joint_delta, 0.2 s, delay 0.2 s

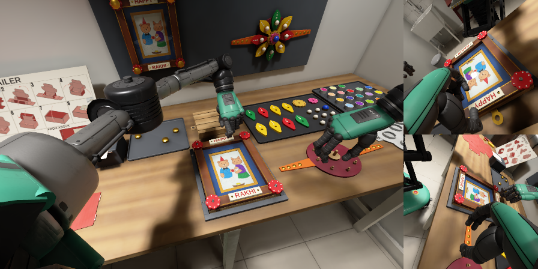R joints 97 30 -92 66 127 -80 -82, 545 -86 122, 0 0 -100, -40 91 0, 35, tips 15 22 124, 24 72 125, 7 72 125, -10 40 66, -21 39 60. L joints 90 25 -85 36 115 -107 -123, 562 224 76, -2 -1 -100, 74 67 -2, 21, tips 17 -21 107, 17 -72 108, 6 -43 75, -10 -40 66, -22 -39 59. Torso joints 225. Base. Head 30 35. Camera 140 44 482, 62 41 -67, 49 -87 -7

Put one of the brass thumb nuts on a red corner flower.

Rt500499500i500500500m500499500r500500501l500500500 L500500500500500500500572t499532517i506468517m500445551r500500500l500500500 B500500500 E500500
